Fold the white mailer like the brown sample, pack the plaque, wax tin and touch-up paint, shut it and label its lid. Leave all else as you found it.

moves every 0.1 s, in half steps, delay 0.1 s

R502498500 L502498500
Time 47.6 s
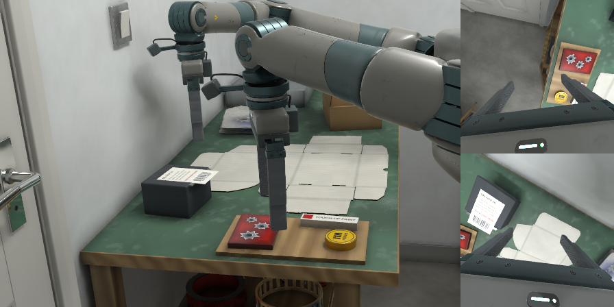C519 R473605601500600500493500600128e526550667 L510603478500600500493500600128e567548415

B496501497
B487503491
B475507482
B463510473
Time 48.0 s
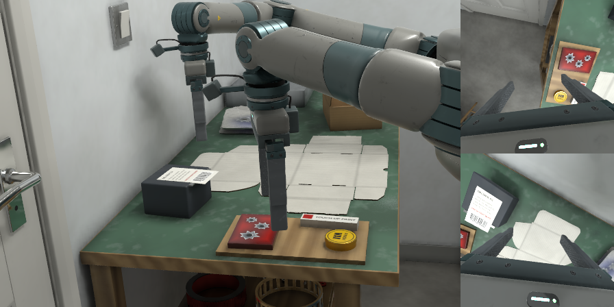C519 R477606604501600500495500600128e529550668 L512604479501600500495500600128e568548416

B453513466
B445516461
B441517458
B440518456
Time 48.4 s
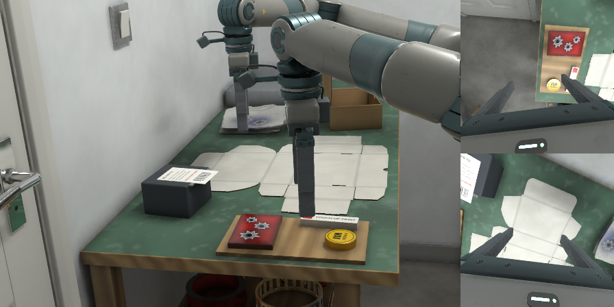C519 R505605616500600500506500600128e560550674 L526603489500600500506500600128e574547419

R500500500 B442517457
B445516459
B452514464
B460511471
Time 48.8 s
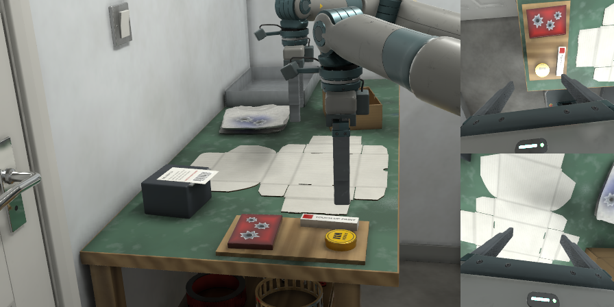C519 R535605626500600500517500599128e602550677 L542603497500600500517500599128e581548423

B471508479
B483504488
hold
hold
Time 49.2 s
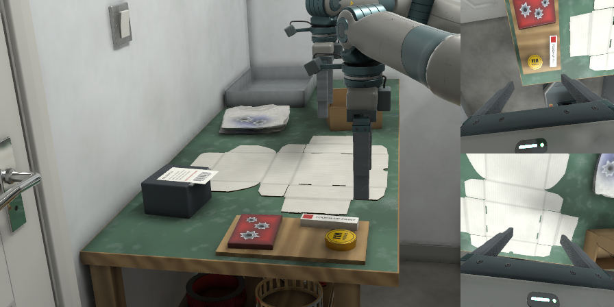C519 R554605630500600500524500597128e623550676 L551603500500600500524500597128e586548424

hold
hold
hold
hold
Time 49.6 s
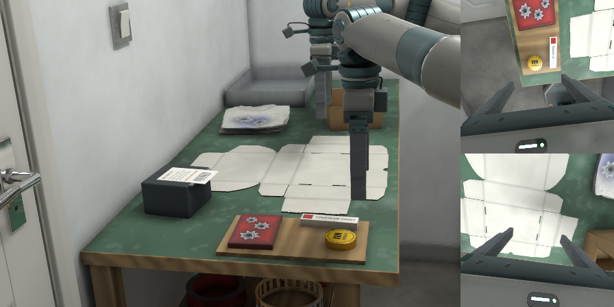C519 R553605630500600500523500597128e623550676 L551604501500600500524500597128e586548424

hold
hold
R501512474488500502460 L509514536500500500460
R501526448475500507460 L519530571500500500460
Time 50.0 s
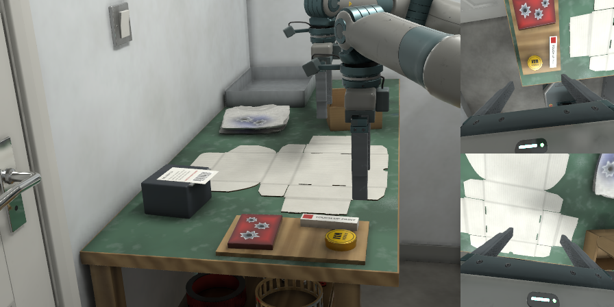C519 R553605630500600500524500597128e623550676 L551604501500600500524500597128e586548424

R499536433464502509460 L525542596500502500460
R497538431462502509460 L525542602500502500460e454502574
R497536429462502509460 L527542602502500500460e455502579
R497538429464502509460 L527542600502500500460e457504583
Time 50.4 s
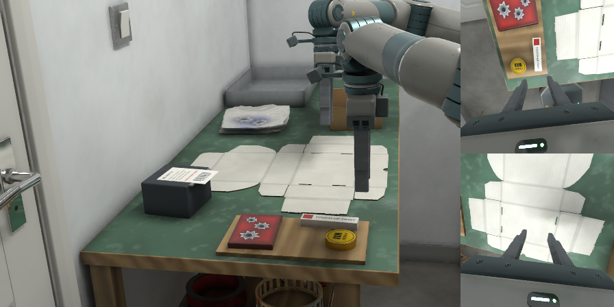C519 R552612618495598480524521595046e624557680 L555611517500600500524500597043e579548434

R497546433469502508460 L527544600502500500460e458506585
R498560437475500507483 L525546600502502500486
R495576447483500504500 L523546600
R496586457 L524550594
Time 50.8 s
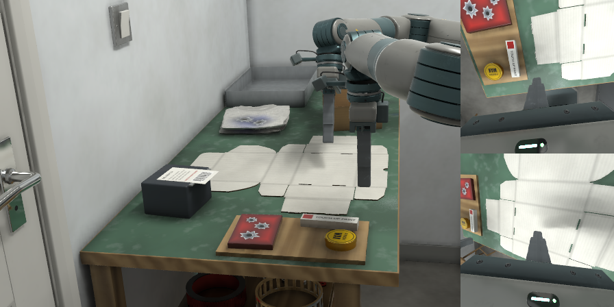C519 R551621606490592463523539589000e625567682 L559619535500600500525500597000e572548449

R496576473 L520564575
R500556488e491526493 L513578550
R501540496 L508570527
R502534498 L506548515
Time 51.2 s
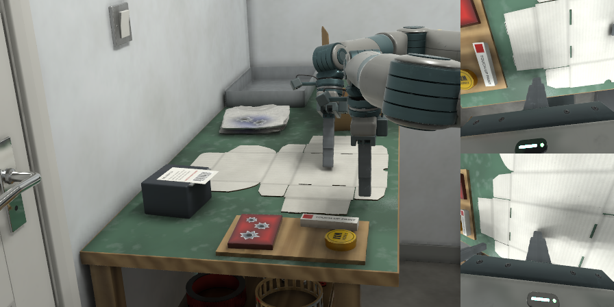C519 R550634602490591460523541588000e624575681 L562632548501600500525500597000e566554463

R502530498 L506522517
R502530498 L505508521
L504502519
hold
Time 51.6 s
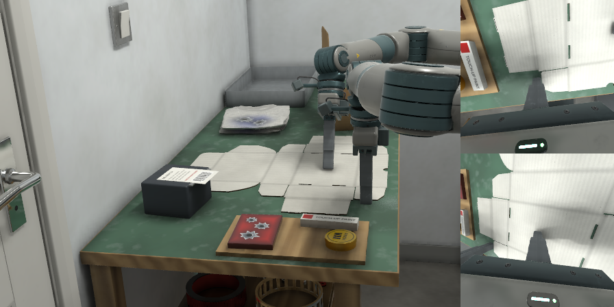C519 R550634602489591460522542588000e624576682 L563636551500600501525499597000e565558466

hold
hold
L501492506
L501484508
L501474510e503478508
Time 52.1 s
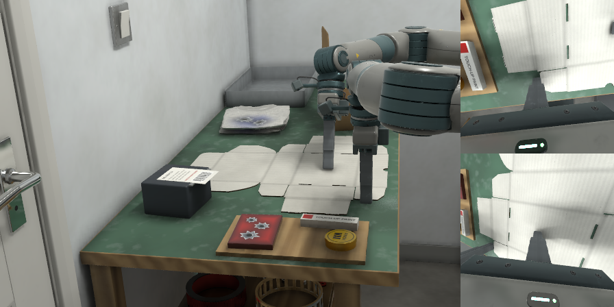C519 R550634602489591460523541588000e624576681 L563635552500600500525500597000e565558468

L502466512e503476506
L504458517
L505452523
L508450531
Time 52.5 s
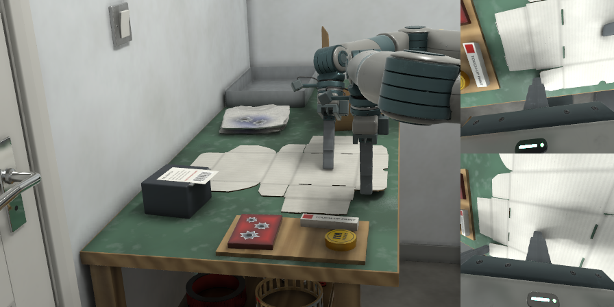C519 R550634602489591460523541588000e624576681 L564629553500600500525500597000e565554469

L509454542
L511472550
L513492556
L515508567
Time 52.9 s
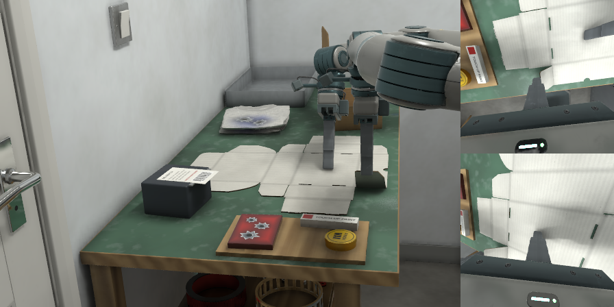C519 R550634602489591460523541588000e624576681 L565622560500600500525500597000e565549474

L517510571
L517514567e497504566
L516520561e498508560
L513530550e499510552
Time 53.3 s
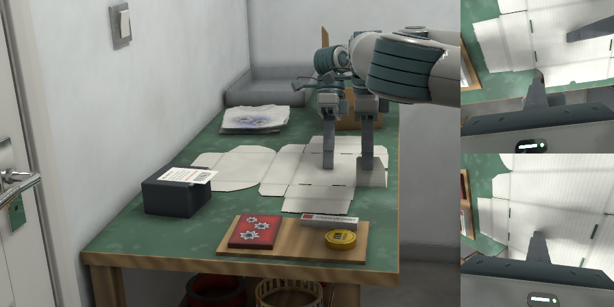C519 R550634602489591460523542588000e624576681 L568624572500600500525500597000e564550486

L511538542e496522542
L508540529e496524530
L504534517
L500500500
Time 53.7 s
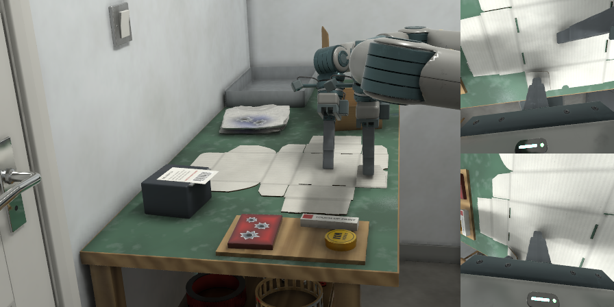C519 R550634602489591460523542588000e624576681 L570631579500600500525500597000e564553494

L496462485
L491434464
L487426450
L486428442
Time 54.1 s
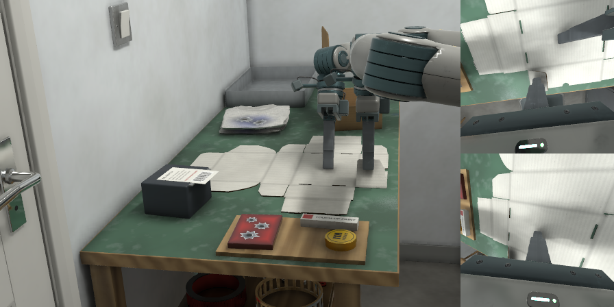C519 R550634602489591460523542588000e624576681 L569624576500600501525499597000e564551492

L479434445
L451454459
L415478474e500502482
L391500485e496514497
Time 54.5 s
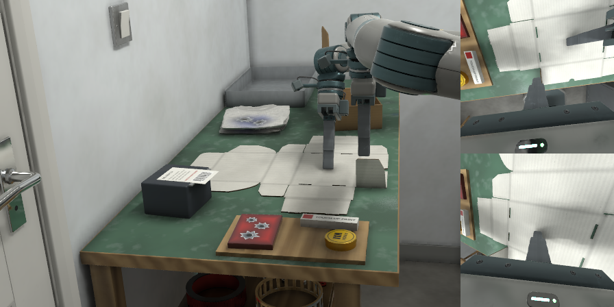C519 R550634602489591460523542588000e624576681 L563614567500600501525499597000e566545482

L385514489e495518507
L385522487e492528513
L385528487e492532517
L385532489
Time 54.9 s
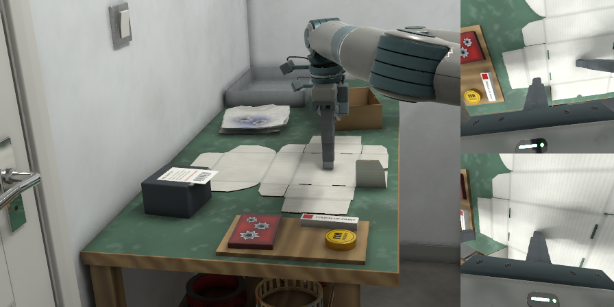C519 R550634602489591460523542588000e624576681 L543616565501600501525499597000e565548482

L385534489
L386536489
L391540487
L413560490
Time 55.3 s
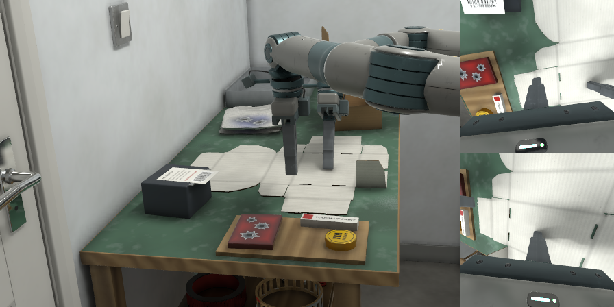C519 R550634602489591460523542588000e624576681 L523622563501600501525499597000e563555487

L440578496
L467574502
L487552506
L500524514
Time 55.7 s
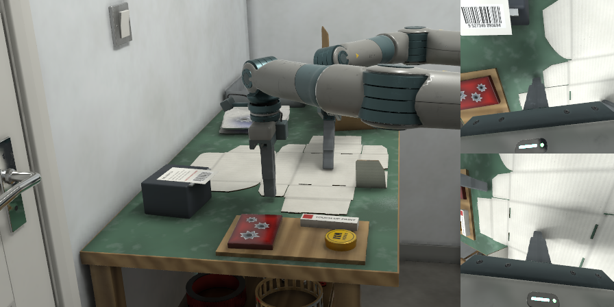C519 R550634602489591460523542588000e624576681 L513634563501600501525499597000e562563493

L505508521
L506502519
hold
hold
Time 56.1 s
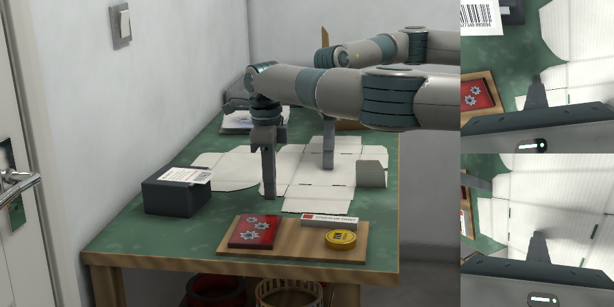C519 R550634602489591460523542588000e624576681 L513636565500600500525500597000e562565495

L501494506
L501484506
L503474508
L502466512
L504460517
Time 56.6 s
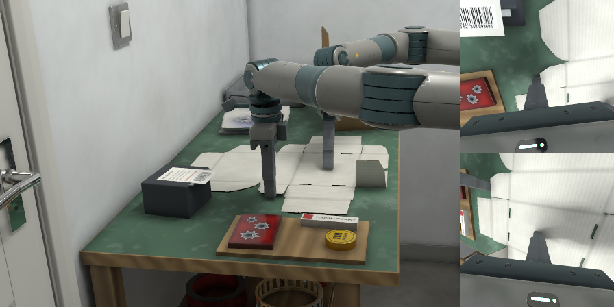C519 R550634602489591460523541588000e624576681 L513634565500600500525500597000e563563496

L505456523
L508454531
L511456540
L511472550
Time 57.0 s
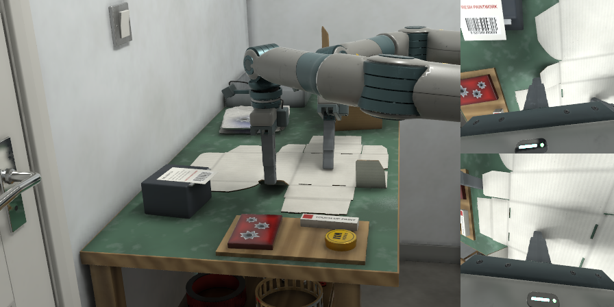C519 R550634602489591460523541588000e624576681 L514626567500600500525500597000e563560499

L515492556
L517510569
L518518573
L517516569
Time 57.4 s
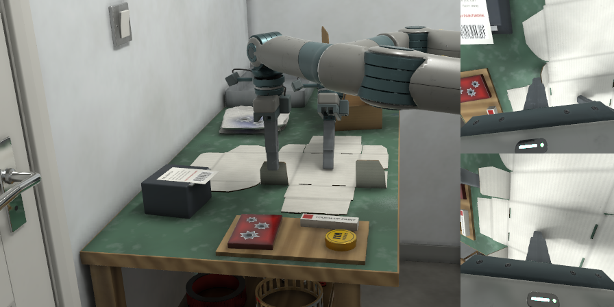C519 R550634602489591460523542588000e624576681 L516622575500600500525500597000e565558507

L516520561
L513530550
L511538540
L506542529
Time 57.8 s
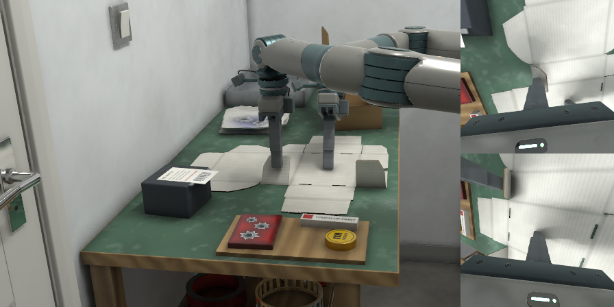C519 R550634602489591460523542588000e624576681 L519626588500600501525499597000e567561518

L504536517
L500502500
R504522499 L496462485
R505492505 L491434464
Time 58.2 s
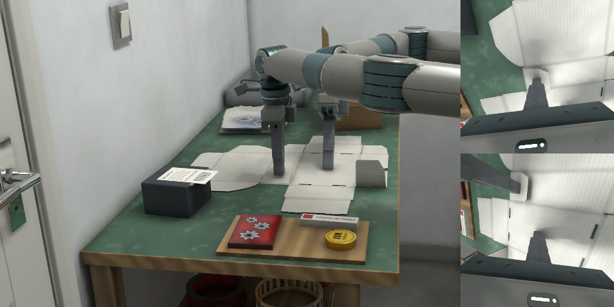C519 R550634602489591460523542588000e624576681 L520632592500600501525499597000e568564522

R506460517 L489426448
R501442540506500497500 L488426440e494454455
R494436562512500498500 L497430447502500498500
R487458581517500496500 L530454484512500498500
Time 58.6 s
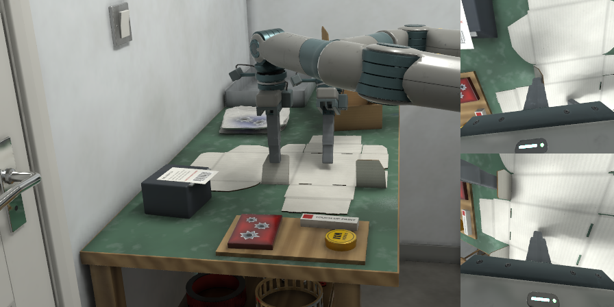C519 R550631604490591460523541588000e625573682 L518622586500600501525499597000e567557514

R481482594519500496500 L567484525523500493500
R476498602521500495500 L592504555531500492500
R476502604523500495500 L602510564534500490500
R476500602523500495500e486476486 L604508566536500491500
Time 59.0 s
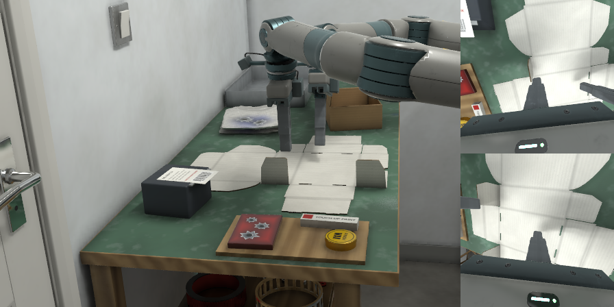C519 R547625621493595471524530592000e626568683 L526615587503599512525488596000e565554503

R476498602523500495500e488478486 L602510566536500491500
R476498604523500495500 L594524563532500490500
R476500604523500495500 L581542561527500492500
R474502601523500495500 L557568554
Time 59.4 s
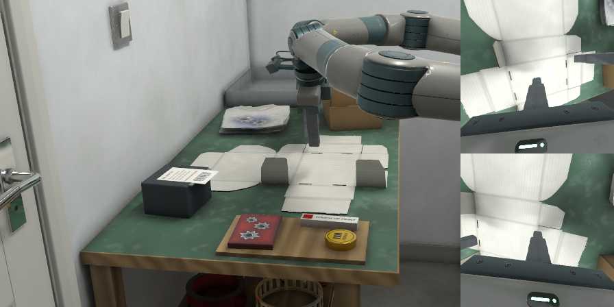C519 R543625640496599483525517595000e625565681 L544617598507594532524467591000e563559495

R475508598523500495500 L535584543511500495500
R482532576519500496500 L517578526504500499500e498550518
R489556549512500498500 L507560511e500534512
R495560520 L502542500
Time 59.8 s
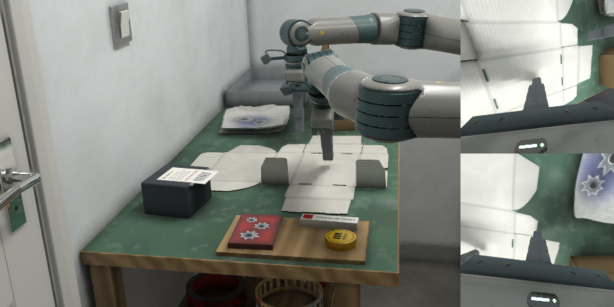C519 R538627658500600496525504597000e622564679 L552631607510591539522459589000e562570497

R498544500504500501500 L502536498
R494518485e491508491 L503528496
R493508477e486500486
R494504481
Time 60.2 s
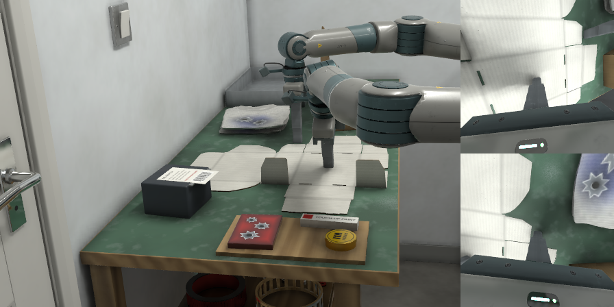C519 R537635660500600499525501597000e621568678 L552634607509591540523459588000e562571497

hold
R499502492 L502526498
L502526498
hold
hold
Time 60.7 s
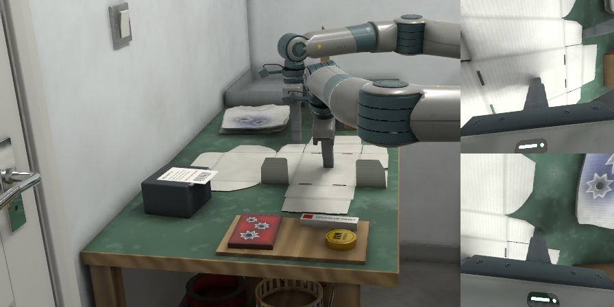C519 R537635658500600500525500597000e620568677 L552635607509591540523458588000e562571497

R499494494
R499486494
R499474492
R497466490
R496458483
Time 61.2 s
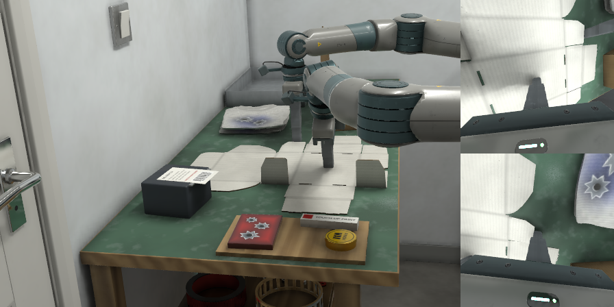C519 R537633658500600500525500597000e620567677 L552635607510591540523458588000e562571497

R495454477
R492450469
R489454460
R489470450
